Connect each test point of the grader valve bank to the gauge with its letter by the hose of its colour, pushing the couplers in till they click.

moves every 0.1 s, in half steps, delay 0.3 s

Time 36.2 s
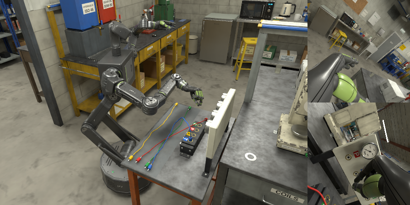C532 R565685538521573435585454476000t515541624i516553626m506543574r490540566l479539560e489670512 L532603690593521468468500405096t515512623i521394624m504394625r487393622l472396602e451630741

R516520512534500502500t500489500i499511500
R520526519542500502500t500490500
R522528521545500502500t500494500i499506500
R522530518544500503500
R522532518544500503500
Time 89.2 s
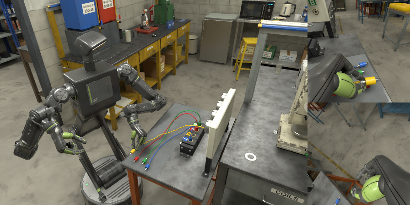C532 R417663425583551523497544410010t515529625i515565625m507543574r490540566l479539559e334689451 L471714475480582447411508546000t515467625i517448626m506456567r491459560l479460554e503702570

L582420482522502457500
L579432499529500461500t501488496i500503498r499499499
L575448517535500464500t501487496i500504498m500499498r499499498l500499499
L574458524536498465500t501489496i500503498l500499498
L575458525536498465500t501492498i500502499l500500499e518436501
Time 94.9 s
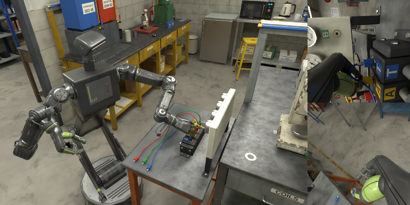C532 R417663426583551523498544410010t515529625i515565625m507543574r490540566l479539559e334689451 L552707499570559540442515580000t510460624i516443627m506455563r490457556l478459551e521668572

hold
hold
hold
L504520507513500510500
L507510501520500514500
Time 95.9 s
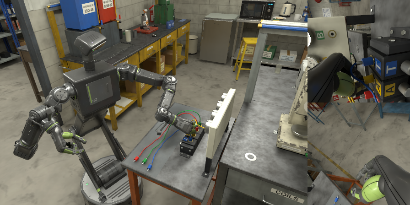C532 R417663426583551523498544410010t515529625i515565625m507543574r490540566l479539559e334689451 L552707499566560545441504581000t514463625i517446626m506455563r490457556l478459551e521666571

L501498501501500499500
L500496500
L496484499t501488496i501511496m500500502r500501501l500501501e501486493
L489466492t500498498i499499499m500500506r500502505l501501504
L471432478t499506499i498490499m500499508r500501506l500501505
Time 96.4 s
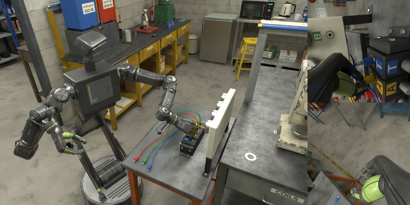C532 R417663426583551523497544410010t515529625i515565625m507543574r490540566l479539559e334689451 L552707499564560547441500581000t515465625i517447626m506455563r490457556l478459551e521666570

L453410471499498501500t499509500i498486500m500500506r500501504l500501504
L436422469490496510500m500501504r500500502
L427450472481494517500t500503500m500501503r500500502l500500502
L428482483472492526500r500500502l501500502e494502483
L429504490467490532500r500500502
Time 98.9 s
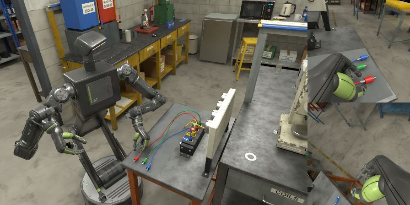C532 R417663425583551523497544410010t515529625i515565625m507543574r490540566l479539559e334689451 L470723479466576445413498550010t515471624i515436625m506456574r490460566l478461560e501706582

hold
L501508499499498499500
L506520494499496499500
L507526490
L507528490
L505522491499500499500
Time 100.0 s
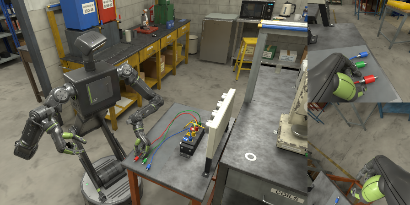C532 R417663425583551523497544410010t515529625i515565625m507543574r490540566l479539559e334689451 L472731475467575443413499549010t515471624i515436625m506456574r490460566l478461560e498709583

hold
L500500503
Lt499499500
Li499499500
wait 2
Lt499495500i500504500
hold
Lt499495500i500504500
Lt499495500i500504500
Lt499495500i500504500
Lt499495500i500505500
Lt499494499i501505500
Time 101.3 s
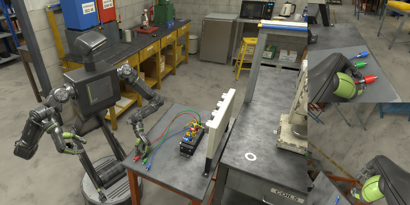C532 R417663425583551523497544410010t515529625i515565625m507543574r490540566l479539559e334689451 L472731475467575443413499548004t516467625i515439625m506456574r490460566l478461560e498709583

Lt499497499i500502499
Lt499493498i501506498m500500499r500500499l501499499
Lt500489496i502510496m500500497r500500497l501500497
L500494503t500488496i502511496l501500497
L500484503t500487496i502511496m500500497r500500497l501500497
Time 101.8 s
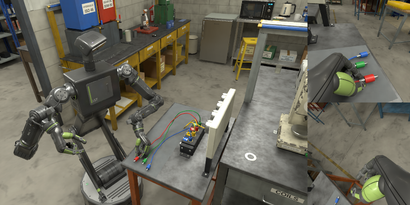C532 R417663426583551523497544410010t515529625i515565625m507543574r490540566l479539559e334689451 L472731475467575443413499548000t516463625i516443626m506456574r490460566l478461560e498709583

L501466501t500491497i501508497m500500497r500500497l501499497
L501452501500500500500t500495498i500505498m500500497r500500497e514484483
L500458503m500500497r500499498l500499498e514484483
L497478503m500500497
Li501505499r499499499
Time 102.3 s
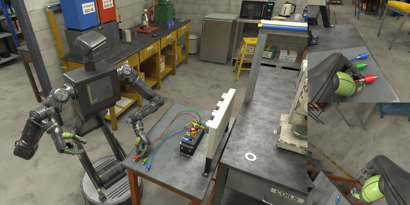C532 R417663425583551523497544410010t515529625i515565625m507543574r490540566l479539559e334689451 L472728475468575443412499548000t516462625i516443625m506456570r490460562l479461555e498708582

L500498503
hold
hold
hold
L516476504499492504500
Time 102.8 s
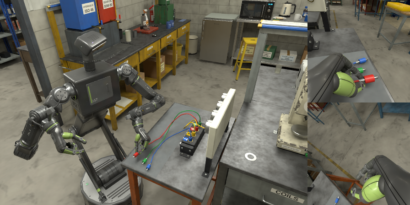C532 R417663425583551523497544410010t515529625i515565625m507543574r490540566l479539559e334689451 L472722475468576443412499548000t516463624i516443626m507456566r490459559l479460553e500706580

L534450508499486510500
L554426510496480516500
L565410513495474520500e527468495
L570404514496472521500e530462490
L570404514496472521500e527464484
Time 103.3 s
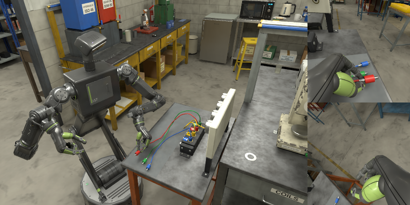C532 R417663425583551523497544410010t515529625i515565625m507543574r490540566l479539559e334689451 L476717476468574441410496544000t516463624i516443626m507456566r490459559l479460553e501705580

L574408513496468524500t502494499m500500501l500500501e525466483
L579414516496466524500
L585420515495464526500
L588426518496464527500
L591436529496464527500
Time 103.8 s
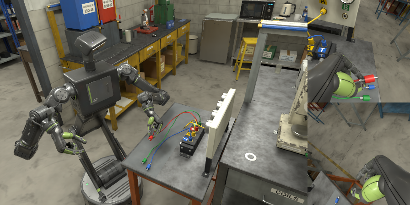C532 R417663426583551523497544410010t515529625i515565625m507543574r490540566l479539559e334689451 L494693478471565430404478519000t516463624i516443626m507456566r490459559l479460554e508696578

L593450542495466526500
L592470561495470523500t500495498i501506498e515484542
L591486576496472518500e512490562
L591496582496474518500e508494566
L589498580496474518500e505494561
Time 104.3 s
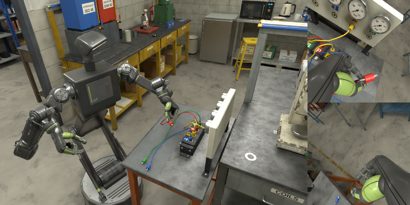C532 R417663425583551523497544410010t515529625i515565625m507543574r490540566l479539559e334689451 L519674485481556419411455490000t517462625i516443626m507456567r490459559l478460554e513689576

L586496580496474518500
L586496580497474517500
L588496579497476517500
L588496579496474518500
L585496579498474520500
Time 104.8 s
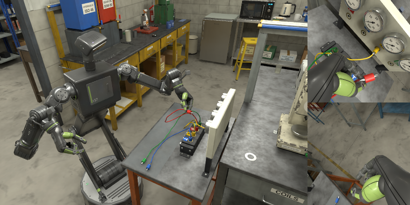C532 R417663426583551523497544410010t515529625i515565625m507543574r490540566l479539559e334689451 L544672506492550414426439472000t517463624i516443626m507456567r490459559l478460554e515686593

L582502576498474520500
L575526564496468521500
L563556547496464524500
L550574526496464524500t500493498i501507498l501500500
L541576509496468524500t500494498i501506498m500500499l500500499
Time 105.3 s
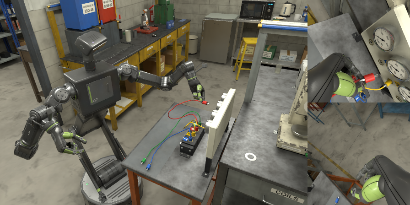C532 R417663426583551523497544410010t515529625i515565625m507543574r490540566l479539559e334689451 L567671527504547412446426459000t517463624i516443626m507456567r490459559l478460554e516682602

L535560495497476517500t500493498i501507498
L529540487499484510500t500492498i501508497r500499499
L517518488500490506500t500491498i501509497m500500498r500499498l501499499
L504502496t500492498i501508497l501499498
Lt500495498i501505498l501500499
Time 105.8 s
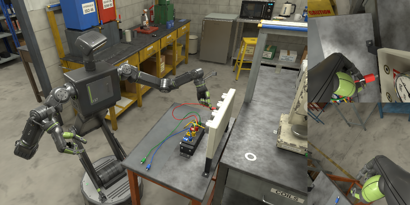C532 R418663426583551523497544410010t515529625i515565625m507543574r490540566l479539559e334689451 L582689533520545413477416451000t517462624i516443626m507456566r490459559l478459553e514686600

Lm500500501r500500501l500500501
hold
Ll500500501
L497496500
hold
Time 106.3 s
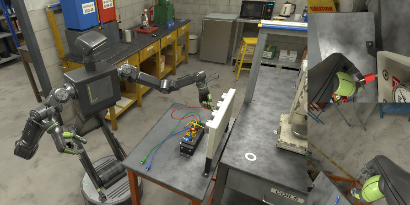C532 R417663426583551523497544410010t515529625i515565625m507543574r490540566l479539559e334689451 L585692531522546414481415450000t517463624i516443625m507456565r490458558l479459552e515686597

hold
L497496500
hold
hold
hold
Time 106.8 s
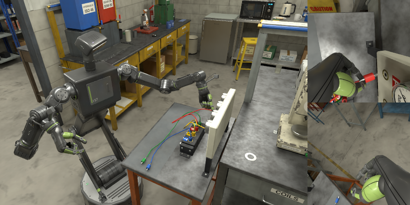C532 R417663426583551523497544410010t515529625i515565625m507543574r490540566l479539559e334689451 L585692531522546414481415450000t517463624i516443625m507456566r490458559l478459553e515686597

hold
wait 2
L506498500499510499500
L514498500499518496500
L517498500497520494500
L516498498496518496500
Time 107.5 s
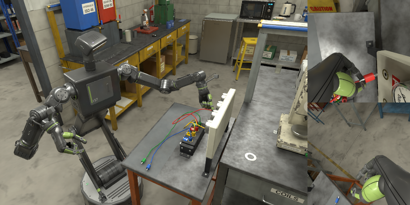C532 R417663426583551523497544410010t515529625i515565625m507543574r490540566l479539559e334689451 L585691531522546414481415450000t517463624i516443625m507456566r490458559l478459553e515686597

L514496497497512497500
L511496494
L508496494
L507498496
L504498499
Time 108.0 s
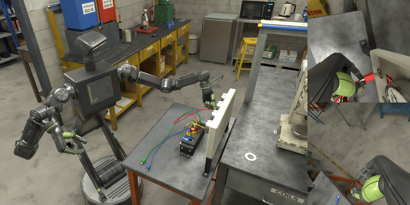C532 R418663426583551523497544410010t515529625i515565625m507543574r490540566l479539559e334689451 L589691530510543410471415456000t517463624i516443625m507456566r490458559l478459553e516683595

hold
hold
hold
L504498496501498501500t500494498i501507498m500500501
L510496490503496506500
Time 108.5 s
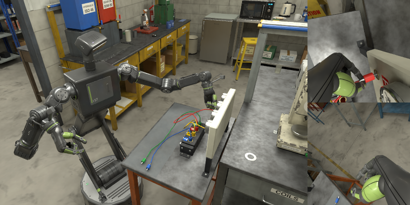C532 R417663426583551523497544410010t515529625i515565625m507543574r490540566l479539559e334689451 L591691529510543410471415456000t517463624i516443625m507456566r490458559l478459553e517682593

L515496487504494507500t501493498i501508498m500500499
L517494486504494507500t502492498i501510497r500500499l501500499
L515494484504494507500t504490497i502511496m500500498r500499498
L518492484503494506500t505490497i502513495m500500498l500499498
L518492481501494504500t503488496i502514495
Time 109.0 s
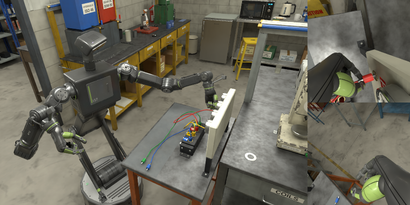C532 R417663426583551523497544410010t515529625i515565625m507543574r490540566l479539559e334689451 L592691528511546412475415453000t515462624i516443625m507456566r490458559l478459553e518679590

L517490480501494504500t504487495i503516494r500500499
L517492480t504488496m500499499
hold
hold
L517492483
